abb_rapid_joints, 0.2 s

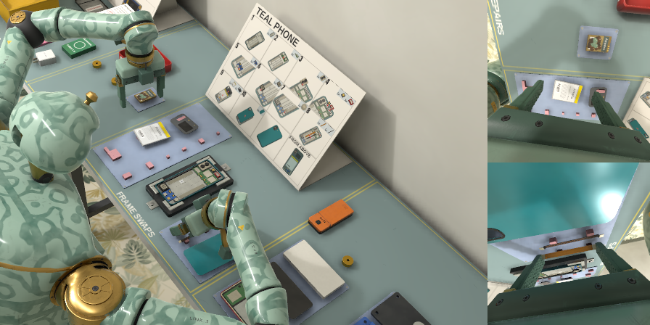R joints 110 56 -83 128 -95 72 -41, 466 -100 24, 0 58 -81, -100 0 1, 97. L joints 132 50 -91 103 -118 126 -89, 545 250 103, 0 -1 -100, 99 -15 0, 91. Torso joints 116. Base. Camera -48 -757 1145, 48 48 -74, 78 -62 10
T_ROB_R: MoveAbsJ [109.7,56.0,-83.2,127.6,-95.4,72.3,-40.7], vmax, fine, tool0;
T_ROB_R: g_MoveTo 97.2;
T_ROB_L: MoveAbsJ [131.5,50.4,-90.5,103.1,-118.1,126.3,-89.2], vmax, fine, tool0;
T_ROB_L: g_MoveTo 91.4;
Set_torso [115.7];
Set_base [0.0,0.0,0.0];

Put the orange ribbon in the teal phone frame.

T_ROB_R: MoveAbsJ [116.1,49.7,-86.1,126.4,-100.3,81.6,-36.9], vmax, fine, tool0;
T_ROB_R: g_MoveTo 94.8;
Set_base [0.1,-0.1,0.0];
